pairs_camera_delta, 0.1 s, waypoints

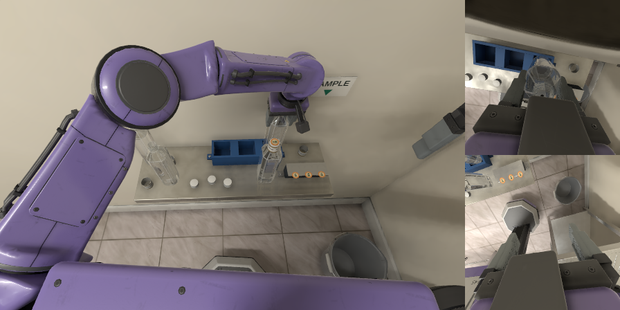R 377 -8 361, 0 52 85, 100 4 -3, 94. L 143 -105 648, -2 31 95, 100 -4 3, 57. Base. Head 3 59. Camera 705, 0 -52 -85

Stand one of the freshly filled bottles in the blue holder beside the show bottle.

R: position x=-1 y=-1 z=+0 rotation rx=+0.0 ry=+0.1 rz=+0.0 | L: position x=+0 y=+2 z=+2 rotation rx=+0.1 ry=+0.1 rz=+0.0 grip=-6 | base forward=+0 left=+0 turn_left=+0.0 | head pan=-0.9 tilt=-0.2
